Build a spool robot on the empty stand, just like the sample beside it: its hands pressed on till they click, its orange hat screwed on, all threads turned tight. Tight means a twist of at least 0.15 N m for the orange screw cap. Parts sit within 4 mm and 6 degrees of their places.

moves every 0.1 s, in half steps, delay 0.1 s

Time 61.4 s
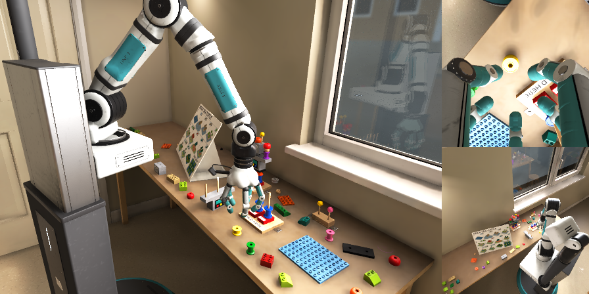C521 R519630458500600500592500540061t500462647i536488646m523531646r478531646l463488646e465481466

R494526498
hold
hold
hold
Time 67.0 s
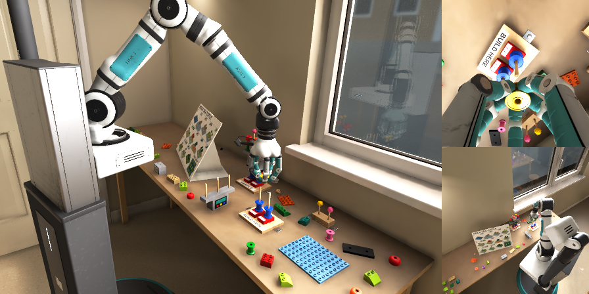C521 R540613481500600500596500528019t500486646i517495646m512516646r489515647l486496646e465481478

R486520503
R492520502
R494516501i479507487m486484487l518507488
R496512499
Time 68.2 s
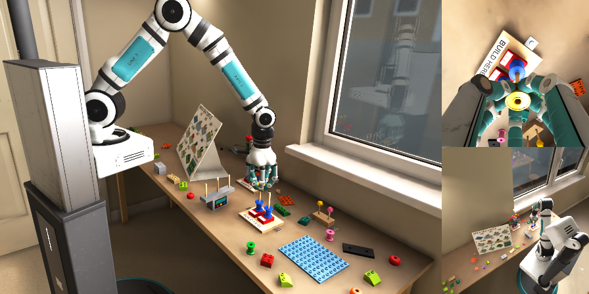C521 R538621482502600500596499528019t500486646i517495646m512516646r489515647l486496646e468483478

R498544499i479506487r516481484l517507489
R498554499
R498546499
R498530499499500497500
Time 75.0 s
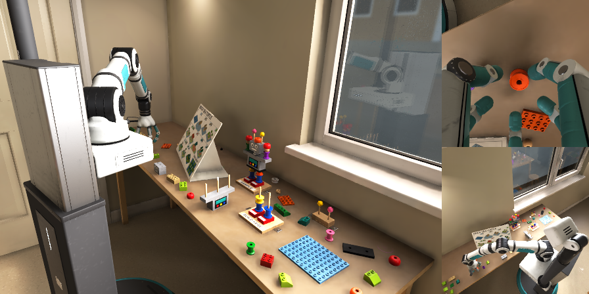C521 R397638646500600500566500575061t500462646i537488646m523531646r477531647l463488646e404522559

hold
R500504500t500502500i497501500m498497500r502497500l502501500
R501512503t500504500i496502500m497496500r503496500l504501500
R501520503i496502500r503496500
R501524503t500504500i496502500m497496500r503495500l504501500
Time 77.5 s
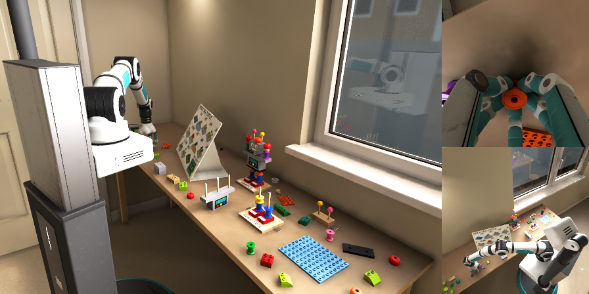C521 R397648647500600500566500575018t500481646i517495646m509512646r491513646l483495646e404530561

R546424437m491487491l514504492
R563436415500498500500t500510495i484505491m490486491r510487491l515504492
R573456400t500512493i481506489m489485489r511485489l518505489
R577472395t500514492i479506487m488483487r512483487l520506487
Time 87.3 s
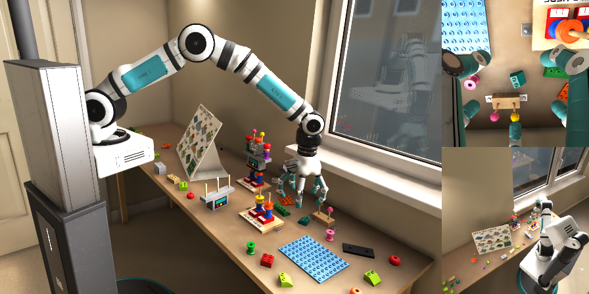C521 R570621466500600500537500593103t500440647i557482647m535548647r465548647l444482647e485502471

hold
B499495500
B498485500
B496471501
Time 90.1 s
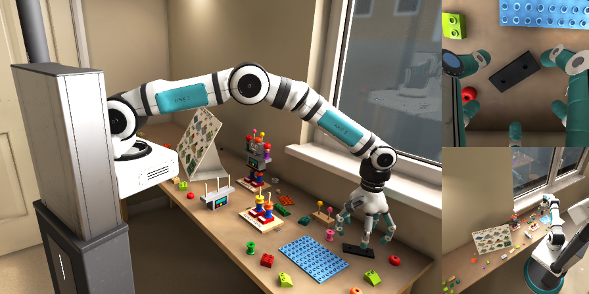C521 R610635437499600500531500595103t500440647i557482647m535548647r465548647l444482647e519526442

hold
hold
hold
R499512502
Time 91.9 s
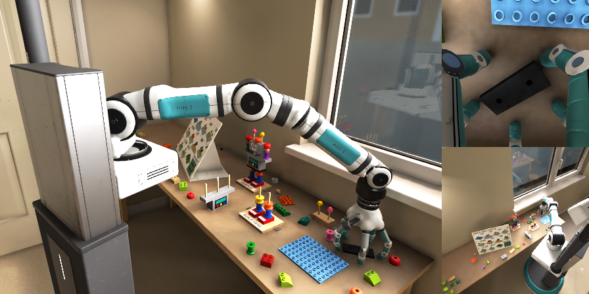C521 R610649437500600500531500595102t500441647i556482647m535548647r466548647l444482647e522536442

Rt500511500i489504500m493490500r507490500l511504500
Rt500511500i500501500m493490500r507490500l500500499
R497502501t500511500i501500500m493490500r507490500
Rt500511500m493490500r507490500
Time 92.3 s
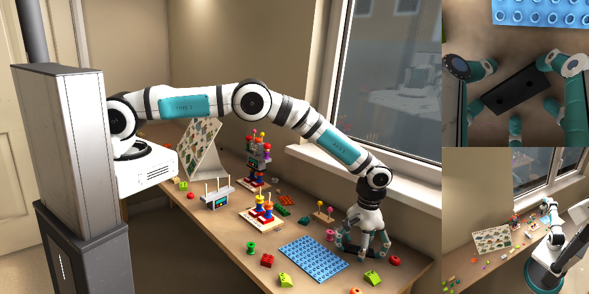C521 R610649437500600500531500595075t500454647i550484647m527537647r473537647l450484647e522536442

Rt500512499m493490500r507490500
Rt500512499m493490500r507490500
Rt500505499i498500499m498498499r501498499l502500500
R496502499500502500500t500501499i493502499m498498498r502498498l507502500
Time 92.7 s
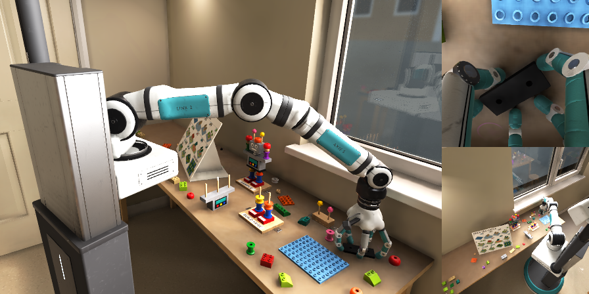C521 R611649437500600500531500595048t500469647i551483647m519526647r481526647l448484646e522537442

R499500497500510500500t500502497i488504498m496495496r504495496l512503499
R504500498500520500500t500505497i486505498m495493496r505493496l514504498
R507500497500528500500t500504498
R508500496500532500500
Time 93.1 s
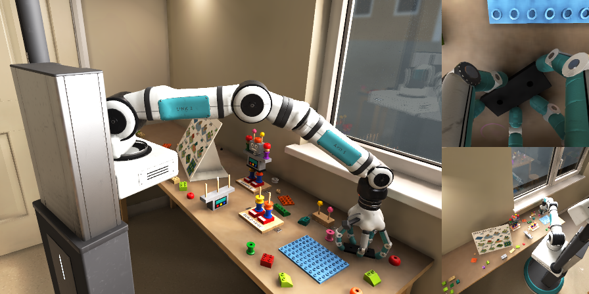C521 R611649437500600500538500592039t500472644i550484646m515522644r485522644l451485646e522538442

R508500496500530500500i486504498m499497499
R505500496500522500500r501497499
R502500497500512500500
hold
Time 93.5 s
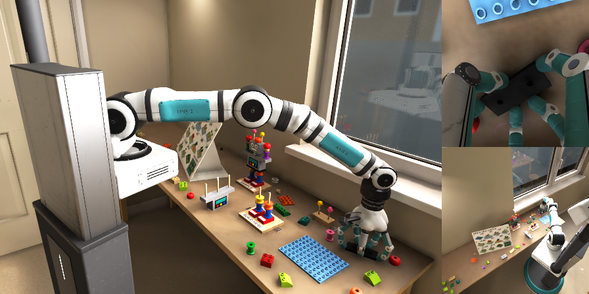C521 R613649436500600500556500583036t500473644i550484646m514521643r486521643l451485646e522541442

Rm500498499
hold
Rt500501500i490503499m500498500l509502499
Ri496501500m500499500r500499500l503501500
R497498501t500499500i501500500m500501500r499500500l499500500
Rr499501500
Rt500499500m501501500l499500500
Rt500499500i501500500m501501500r499501500l499500500
Rt500496500i503499500m502503500r498503500l497499500
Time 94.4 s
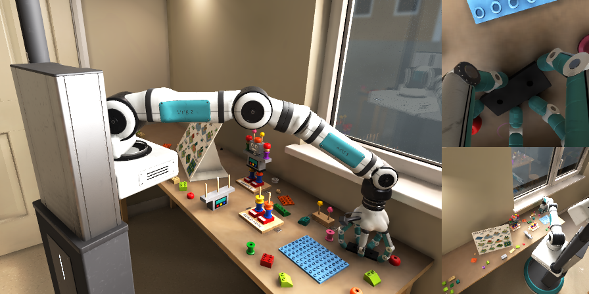C521 R613649436500600500558500582039t500472644i551484647m515522643r485522644l449485646e522541441

Rt500489501i507497500m507508502r493509502l493497500
Rt500483502i509496500m512515503r488515503l489495500
Rt500481502i511496500m513517503r487516503l485493500
Rt500483501i511496500m512516502r488515501l483493499
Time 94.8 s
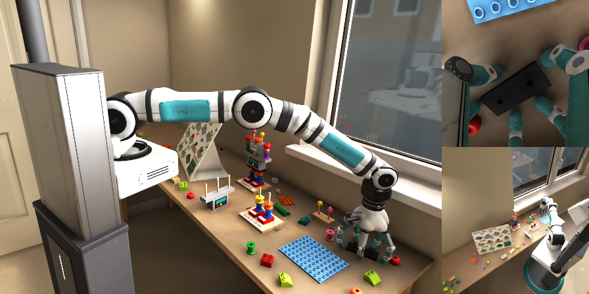C521 R613649436500600500558500582058t500461645i557482647m521529645r479530645l444483646e522541441

R498494499t500488501m508511501r491511501l485494499
R498476499i504499500m506507500r493510500l497499500
R497456501t500497500i500500499r497504500l504502501
R497444501i498500500l507503501
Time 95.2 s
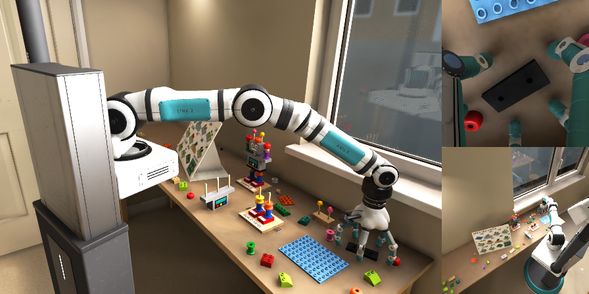C521 R614646436500600500558500582097t500444647i567478647m533545647r466546647l428476646e522540441

R497448501i498501500l506502500
R498466499i498501500l505501500
Ri497501500l504501500
Ri497501500l503501500
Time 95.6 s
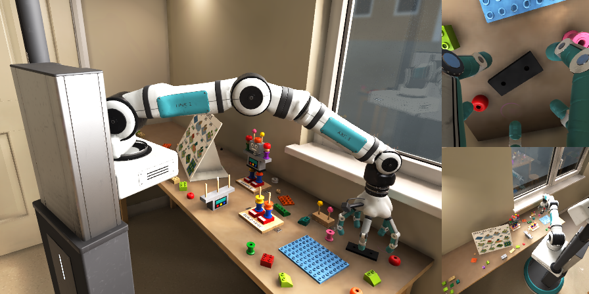C521 R613638436500600500558500582099t500443647i565479646m534546647r466547647l435479647e521533442

R497498501i497501500m499500500l503501500
Ri497501500l503501500
Ri497501500l503501500
hold
Rt500495501i506498501m503503501r498503501l493498501
Rt500485502i520493499m509512502r491512502l479494499
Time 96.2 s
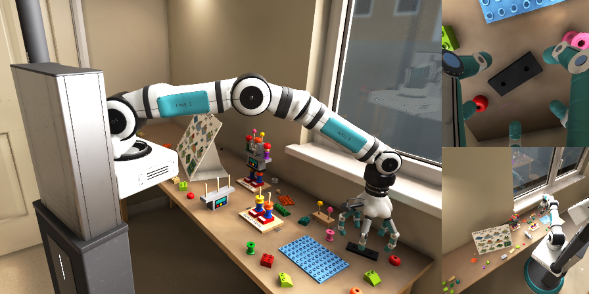C521 R613638436500600500558500582099t500443647i561480646m533547647r466547647l440480647e521533442

Rt500474501i542486490m514519501r486519501l462488493
Rt500476500i539487487m514519500r486519500l464488489
Rt500482498i532490483m512516498r489516498l471490486
Rr494509498l483494488
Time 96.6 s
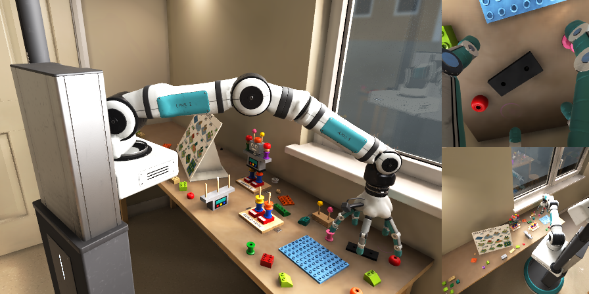C521 R613638436500600500558500582143t500419648i596469641m546564649r453564649l406470642e521533442

Rt500496499l489497491
hold
R499498497t500505500m499498500r500499500
R511502488t500509500m497495500r503496500
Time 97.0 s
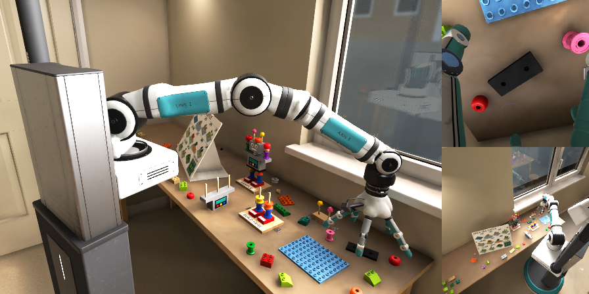C521 R613638436500600500558500582158t500410647i612464630m553573647r448573647l388464630e521533442

R521506480t500511500m495493500r505493500
R514504486t500510500m494492500r506492500
R503498495t500507500m494492500r506492500
Rt500506500m494492500r506492500
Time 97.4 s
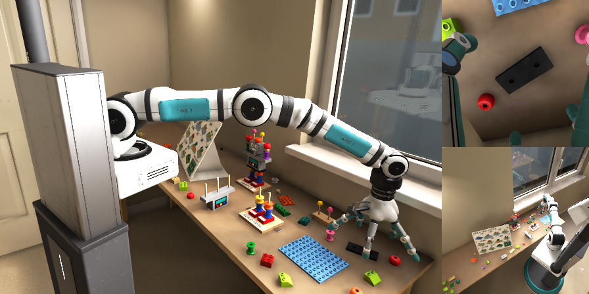C521 R617639433499600500558500582148t500420647i612464629m549567647r451567647l387464629e522540440

R498496499t500504500m494492500r506491500
Rt500505500m494492500r506491500
Rt500506500m494492500r506491500
Rt500507500m494492500r506491500
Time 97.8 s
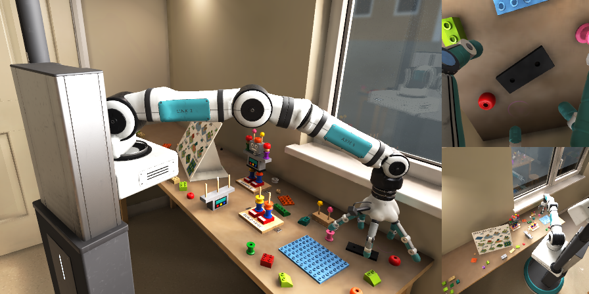C521 R617639433499600500558500582123t500429647i612464629m541556647r460555647l387464629e522540440

Rt500507500m493491500r507491500
Rt500507500m493491500r507491500
Rt500507500m493491500r507491500
Rt500508500m493491500r507491500
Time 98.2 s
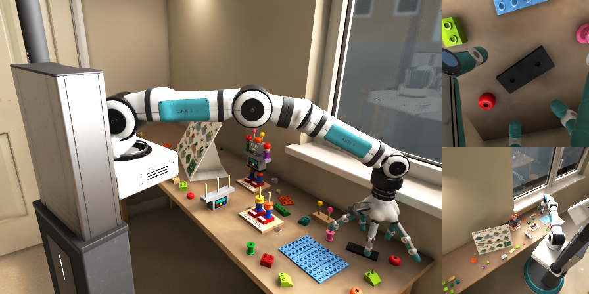C521 R617639433500600500558500582104t500436647i612464629m534547647r466546647l387464629e522540440

Rt500508500m493491497r507491496
Rt500509500m493490493r507490492
Rt500510499m493490489r507491488
R497498501t500510497m497495494r503496494
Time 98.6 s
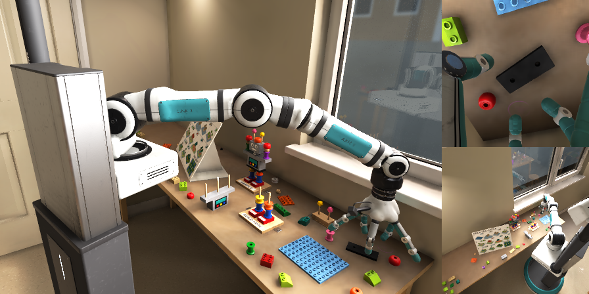C521 R617639433500600500558500582075t500447647i612464629m525534644r476533643l387464629e522540440

R497506501t500511493m498497494r502497494
R498518503501500498500t500511491m499498496
R498530503t500506495
R496536502500498500500t500505494
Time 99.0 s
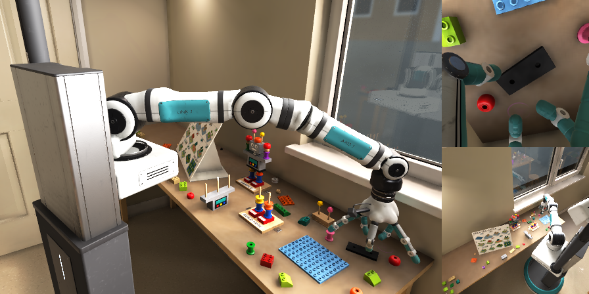C521 R617641433500600500558500582055t500461641i612464629m520528635r480527635l387464629e522541440

R497538501t500504497m499499500r501499500
R498536499t500502500i499500501m498498499r502497499l502500502
R497530501t500500499i501500500m499500500r500499500l500499500
R497520501m500500499
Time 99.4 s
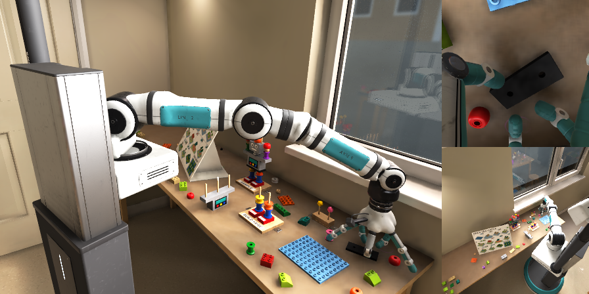C521 R617650434500600500557500582049t500467636i612464629m519526634r481526634l387464629e523549440

R497510501t500500498m501501500r499501500l499500499
Rt500501499
Rr500501500
hold
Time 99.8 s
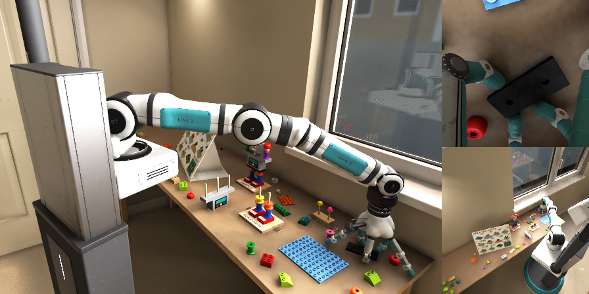C521 R617653434500600500557500582050t500467634i613464629m519526633r481526633l387463629e523552440

Rt500501499m499499499r501499499
Rt500505499m497496499r503496499
hold
Rm497496500r503496500
R498498499t500497501m497496500r503496500
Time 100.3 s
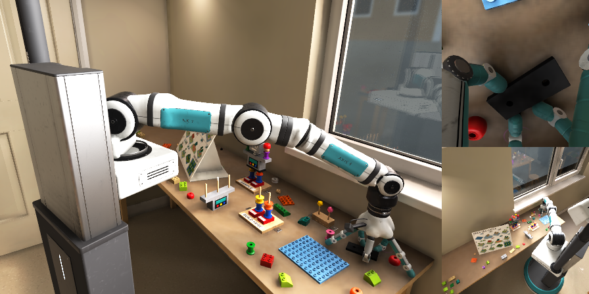C521 R617653434500600500557500582042t500471633i613464629m517524633r483523633l387463629e523552440

Rm500499500r500499500
Rt500500499i499500501m499499498r501499498l502501502
R496500499t500504498i495501504m499498498r501498498l506502505
Ri492502506m498497497r502497497
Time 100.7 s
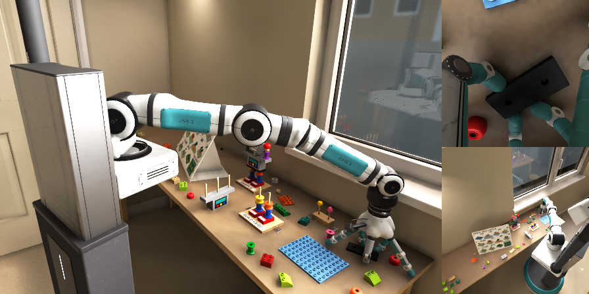C521 R617653434500600500557500582040t500469633i613464630m516522632r484522632l388464630e523553440

Rr502496498l506502505
Rt500505498i494502505m497495498r503495498l506502505
Ri494502505l506502505
R497500501m498496499l506502505
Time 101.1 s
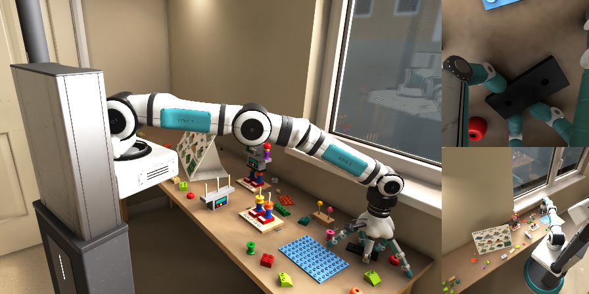C521 R617653434500600500557500582038t500471632i607465634m515521631r485521632l393465634e523553440

Ri494502505l506502505
Ri494502505l506502505
hold
hold
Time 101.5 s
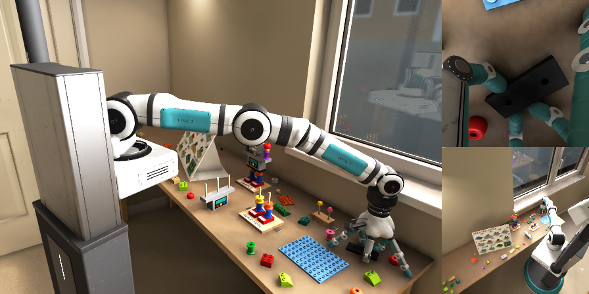C521 R617653434500600500557500582037t500471632i605466636m514521632r486521632l394466635e523553440

R496478502
R491458506501502498500
R477444523501506498500
R459442540501508498500
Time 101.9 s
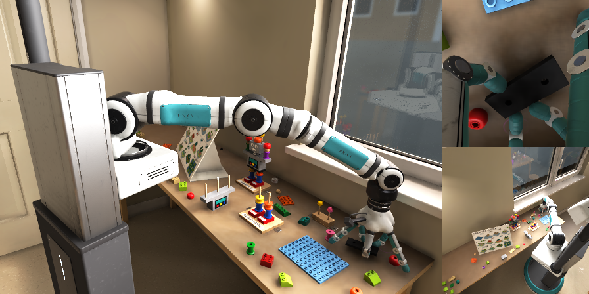C521 R616649434500600500558500582037t500471632i601467639m514521632r486521632l398467639e523546441

R448440552500508500500
R435444565500510500500
R423450576500514500500
R409452579499516502500m499495498r501495498l501500501
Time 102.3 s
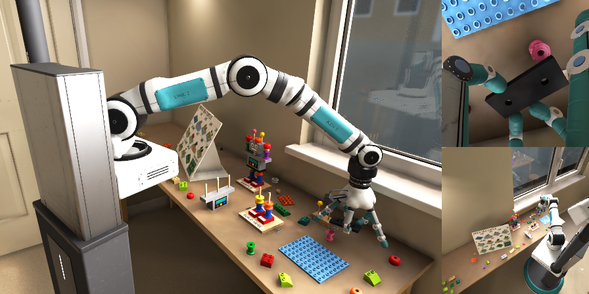C521 R604636448501600500564499577037t500471632i600467640m514521632r486521632l399468639e518521446

R402452574501518503500
R398450566502518501500
R392450558502518501500
R387452547501516503500
